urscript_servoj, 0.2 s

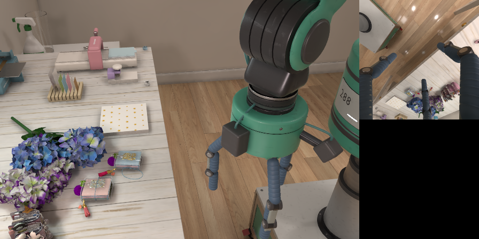R joints -32 14 31 99 0 36 35, 559 334 953, 0 0 -100, 4 100 0, 123. Torso joints 156. Camera 732 688 1392, -11 -80 -59, -99 14 0
servoj([-0.5619, 0.2385, 0.5450, 1.7347, 0.0033, 0.6225, 0.6042])
rq_move(10)
set_torso([0.156])

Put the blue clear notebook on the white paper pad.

servoj([-0.4770, 0.2479, 0.5518, 1.7307, 0.0032, 0.6104, 0.5978])
rq_move(16)
